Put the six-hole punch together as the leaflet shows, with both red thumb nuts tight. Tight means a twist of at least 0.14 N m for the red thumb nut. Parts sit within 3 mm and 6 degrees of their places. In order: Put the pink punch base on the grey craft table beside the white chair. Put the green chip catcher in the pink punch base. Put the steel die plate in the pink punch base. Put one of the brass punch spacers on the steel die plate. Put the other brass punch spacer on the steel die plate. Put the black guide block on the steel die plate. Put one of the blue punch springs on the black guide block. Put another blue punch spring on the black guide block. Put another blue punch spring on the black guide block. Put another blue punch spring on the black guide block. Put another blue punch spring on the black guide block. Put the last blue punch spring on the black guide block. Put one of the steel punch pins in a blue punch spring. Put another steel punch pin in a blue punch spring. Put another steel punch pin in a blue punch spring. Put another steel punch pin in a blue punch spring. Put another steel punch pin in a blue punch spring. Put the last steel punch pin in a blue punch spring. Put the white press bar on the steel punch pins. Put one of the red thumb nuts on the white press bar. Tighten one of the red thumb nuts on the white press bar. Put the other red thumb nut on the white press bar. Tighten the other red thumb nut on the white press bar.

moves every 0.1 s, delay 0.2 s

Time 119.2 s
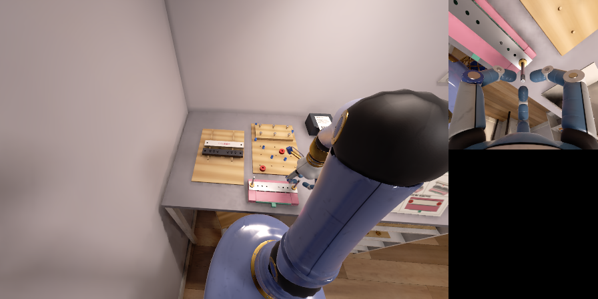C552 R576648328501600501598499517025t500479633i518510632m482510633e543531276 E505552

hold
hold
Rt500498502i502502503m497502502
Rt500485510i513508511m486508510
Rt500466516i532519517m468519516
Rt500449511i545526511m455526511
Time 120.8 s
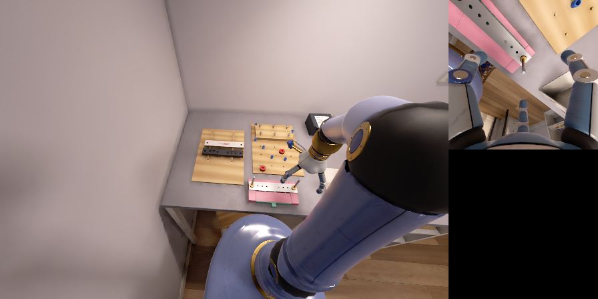C551 R573641330501600500597499525125t500431647i561535647m438536647e543530271 E505552

R453507531500478501500t500505500i489494500m510494500
R450512533500477501500t500505500i489494500m510494500
R450512533500477501500t500506500i490494500m509495500
R451512532500477501500t500507500i490494500m510494500
R451512532501477501500t500508500i496497500m509495500
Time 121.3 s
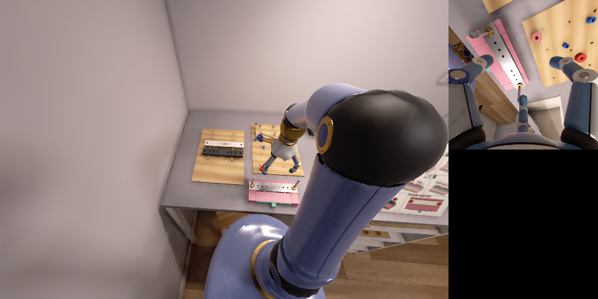C552 R549643346501600500578500562097t500439647i546527647m452528647e536533282 E505552

R449512533501477501500t500508500i496497500m504498500
R450512533501477501500t500509500m503498500
R450512533501477501500t500504500i499500500m501500500
R451512532501477501500t500503500i491495499m509495499
R454511531501478501500t500502500i499500500m501499500
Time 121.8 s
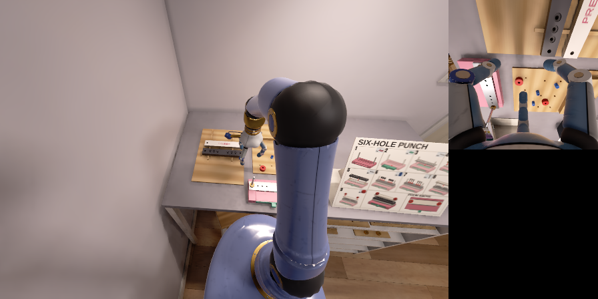C552 R520650365500600499542500591077t500451647i540523647m460523647e526541297 E505552

R457510529501480500500t500505499i495497499m504497499
R464509524501483500500t500503500i503502500m497502500
R472509518501487501500t500501500
R483509512501492501500m497502500
R493510506501496501500
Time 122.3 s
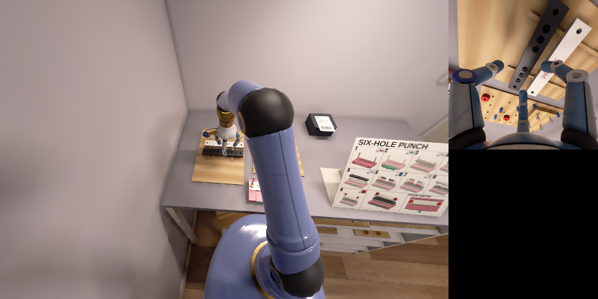C552 R502655378501600500513500599072t500455646i538522646m462522646e518551310 E505552

hold
R500502500
hold
hold
R499508499t500497500i503502500m498501500
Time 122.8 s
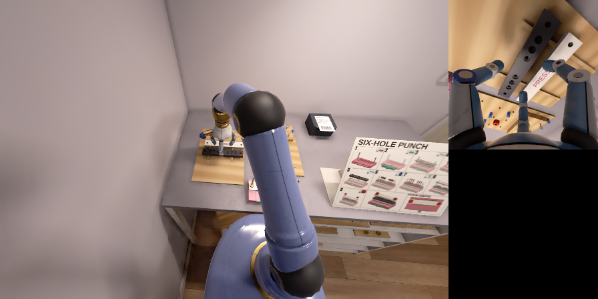C552 R500658379500600500509500600074t500455646i539522646m461523646e517553312 E505552

R498516498t500495500i505503500m496502500
R498518498
R499516498
R500513499500500500500
R500511500
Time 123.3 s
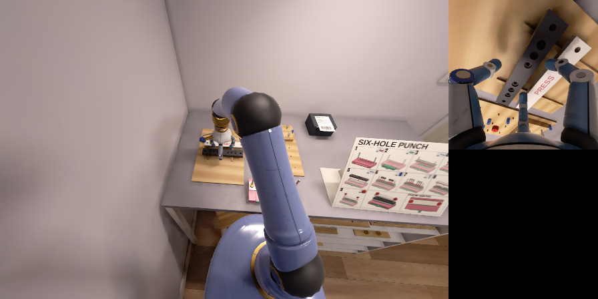C552 R499665378500600500510500600083t500450646i543525646m458525646e516556314 E505552

R500506500
hold
hold
hold
Rt500510500i499499500m501500500
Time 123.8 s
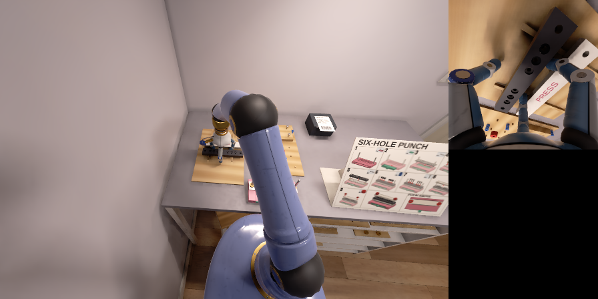C552 R499668378500600500510500600083t500450646i543525646m457525646e515557315 E505552

R500500500t500509502
Rt500506503
Rt500507502
Rt500510501
Rt500512500
Rt500512499
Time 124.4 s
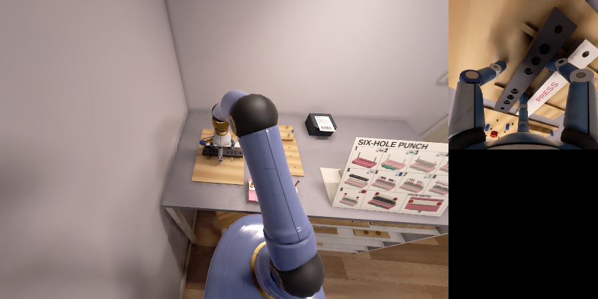C552 R499668378500600500510500600074t500462649i543524646m458525646e515557315 E505552

Rt500512498
Rt500512498
Rt500512498
Rt500511498m500499500
Rt500512497i499498501m499497500
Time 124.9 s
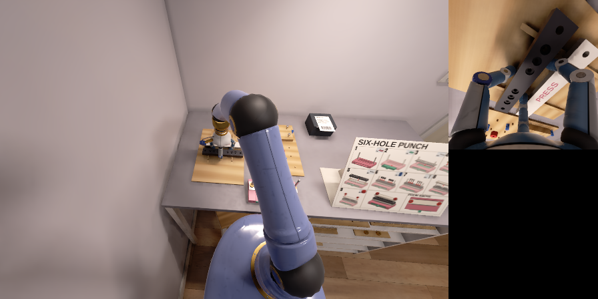C552 R499668378500600500510500600064t500479648i543525646m458526646e515557315 E505552

Rt500514496i498495501m499494501
Rt500516494i498492501m499491501
R501499500t500518491i498489500m500489500
R501492500t500520489i497487499m502488499
R500485500
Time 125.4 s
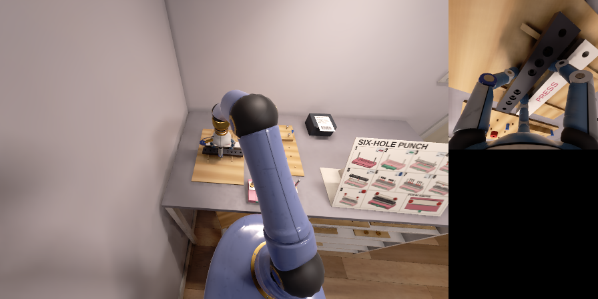C552 R499667378500600500509500600063t500483649i542528647m457527647e515557315 E505552

R500481500
R500483500
R500489501
R500495500
hold
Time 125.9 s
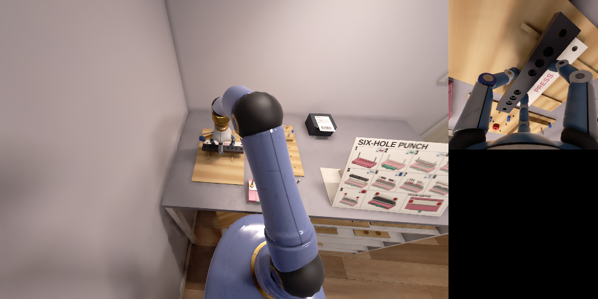C552 R499660378500600500510500600062t500483648i542528647m457527647e516554312 E505552

hold
R508494492
R517489484
R528485474
R537484467
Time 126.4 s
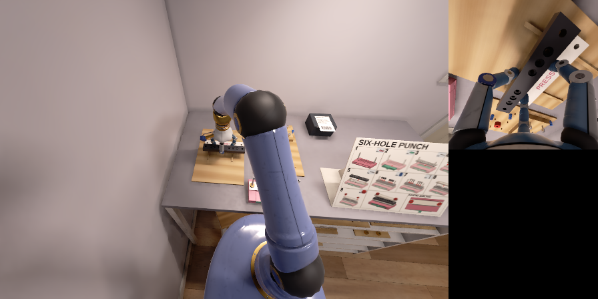C552 R502658375500600500510500600062t500483648i542528647m457527647e518550309 E505552

R540484463500499500500t500504498m501496499
R541484462t500507497m501493499
R541484462500500500500t500511495i497489499m501491498
R542484462t500518492i498493499m500489498
R542484462500500499500t500519491i498494499m501489499
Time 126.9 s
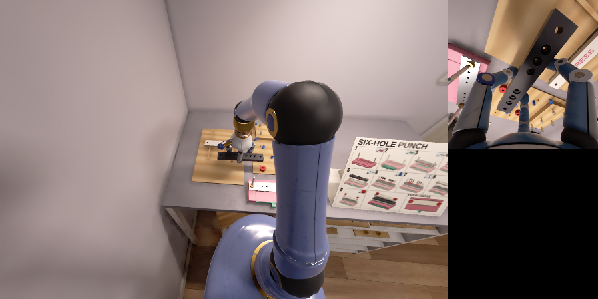C552 R523650356499600502509498600063t500480649i543524647m458526646e530537291 E505552

R541484462500499499500t500520489i499494499m501488500
R541484463
R539485465
R534488470
R527492475500500500500
